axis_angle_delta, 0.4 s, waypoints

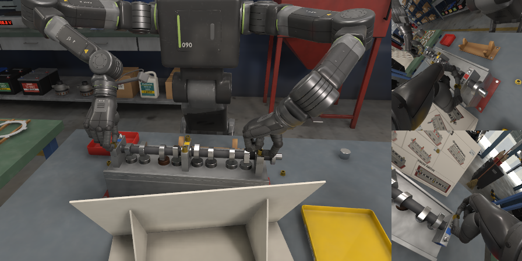R 474 -191 161, -1 0 -100, 100 8 -1, 2, tips 17 34 106, 18 58 108, 6 44 63, -10 41 57, -22 41 51. L 472 201 161, 0 1 -100, 44 90 1, 1, tips 17 -34 107, 26 -56 108, 7 -44 63, -10 -42 57, -21 -41 52. Base. Camera 1078 128 582, -86 -13 -50, -13 99 -2

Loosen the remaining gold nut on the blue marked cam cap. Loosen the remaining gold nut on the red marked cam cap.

right position: 0.1 0.1 -0.1; rotation: 0.01 0.00 1.00 29.2; gripper: 0.0; thumb: 0.1 1.0 -0.5; index: 0.2 -1.1 -0.6; middle: 0.0 0.1 -0.1; ring: -0.1 0.1 -0.1; little: 0.0 0.0 0.0
left position: 0.1 0.2 0.0; rotation: -0.01 0.00 1.00 30.1; gripper: 0.0; thumb: 0.4 -1.0 -0.6; index: -0.5 1.0 -0.7; middle: 0.0 -0.1 -0.1; ring: -0.1 -0.1 -0.1; little: 0.0 -0.1 0.0
base: 0.0 0.0 0.0
